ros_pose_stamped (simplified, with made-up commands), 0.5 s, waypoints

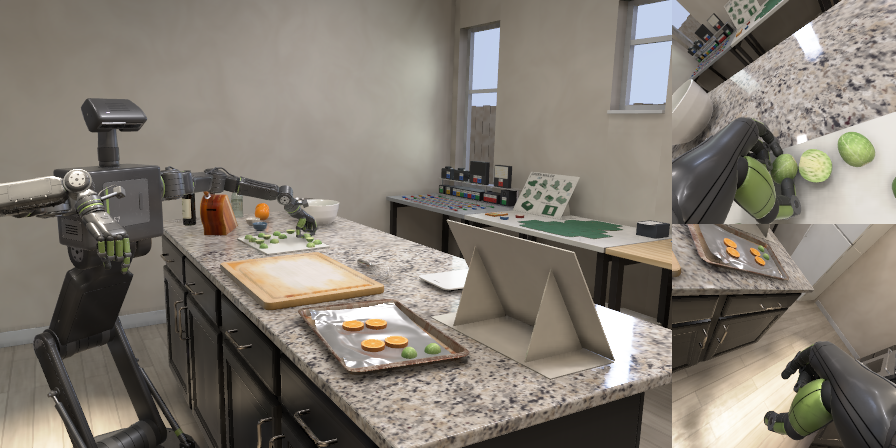R 427 -282 171, 0 -1 -100, 100 0 0, 30, tips 15 15 125, 15 78 125, 7 44 74, -9 41 66, -21 39 60. L 177 830 17, 1 0 -100, -17 -99 0, 17, tips 17 -23 107, 17 -68 108, 6 -44 67, -10 -40 60, -21 -40 54. Base. Camera 1661 -1133 534, -55 81 -18, 83 56 0
right_pose: {position: {x: 0.4275, y: -0.2819, z: 0.1705}, orientation: {x: 0.706, y: 0.708, z: -0.004, w: 0.000}}
right_gripper: {position: 0.0303}
right_thumb: {thumb_x: 0.0155, thumb_y: 0.0155, thumb_z: 0.1249}
right_index: {index_x: 0.0153, index_y: 0.0776, index_z: 0.1255}
right_middle: {middle_x: 0.0066, middle_y: 0.0439, middle_z: 0.0743}
right_ring: {ring_x: -0.0095, ring_y: 0.0405, ring_z: 0.0660}
right_little: {little_x: -0.0210, little_y: 0.0386, little_z: 0.0599}
left_pose: {position: {x: 0.1772, y: 0.8298, z: 0.0174}, orientation: {x: 0.996, y: -0.087, z: 0.004, w: 0.002}}
left_gripper: {position: 0.0173}
left_thumb: {thumb_x: 0.0166, thumb_y: -0.0234, thumb_z: 0.1068}
left_index: {index_x: 0.0172, index_y: -0.0676, index_z: 0.1075}
left_middle: {middle_x: 0.0064, middle_y: -0.0437, middle_z: 0.0675}
left_ring: {ring_x: -0.0096, ring_y: -0.0404, ring_z: 0.0600}
left_little: {little_x: -0.0213, little_y: -0.0395, little_z: 0.0544}
base: {forward: 0.0000, left: 0.0000, turn_left: 0.000}

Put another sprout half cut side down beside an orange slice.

right_pose: {position: {x: 0.4278, y: -0.2831, z: 0.1701}, orientation: {x: 0.706, y: 0.708, z: -0.003, w: 0.000}}
right_gripper: {position: 0.0301}
right_index: {index_x: 0.0154, index_y: 0.0776, index_z: 0.1254}
right_middle: {middle_x: 0.0065, middle_y: 0.0441, middle_z: 0.0737}
right_ring: {ring_x: -0.0095, ring_y: 0.0406, ring_z: 0.0660}
right_little: {little_x: -0.0205, little_y: 0.0387, little_z: 0.0592}
left_pose: {position: {x: 0.1767, y: 0.8283, z: 0.0883}, orientation: {x: 0.996, y: -0.087, z: 0.004, w: 0.002}}
left_gripper: {position: 0.0023}
left_thumb: {thumb_x: 0.0171, thumb_y: -0.0264, thumb_z: 0.1056}
left_index: {index_x: 0.0182, index_y: -0.0634, index_z: 0.1065}
left_middle: {middle_x: 0.0064, middle_y: -0.0446, middle_z: 0.0662}
left_ring: {ring_x: -0.0097, ring_y: -0.0413, ring_z: 0.0587}
left_little: {little_x: -0.0213, little_y: -0.0404, little_z: 0.0539}
base: {forward: -0.0002, left: 0.0002, turn_left: 0.000}
